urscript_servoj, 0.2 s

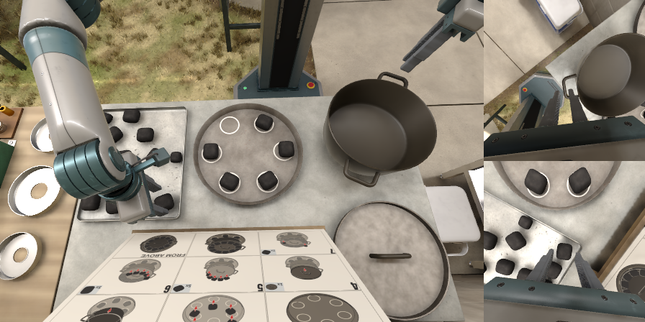R joints 88 46 -96 69 91 -83 -88, 714 -431 859, 0 0 -100, 94 35 0, 55. L joints 101 56 -93 140 -81 81 -34, 407 206 966, 0 -14 -99, 88 -47 7, 22. Torso joints 661. Camera 824 -205 1426, -34 -2 -94, 2 100 -3
servoj([1.5386, 0.8092, -1.6748, 1.2025, 1.5915, -1.4446, -1.5339]) # right
rq_move(146) # right
servoj([1.7558, 0.9699, -1.6219, 2.4403, -1.4168, 1.4154, -0.5975]) # left
rq_move(211) # left
set_torso([0.661])

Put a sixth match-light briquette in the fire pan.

servoj([1.5085, 0.8032, -1.6751, 1.1875, 1.5832, -1.4179, -1.5504]) # right
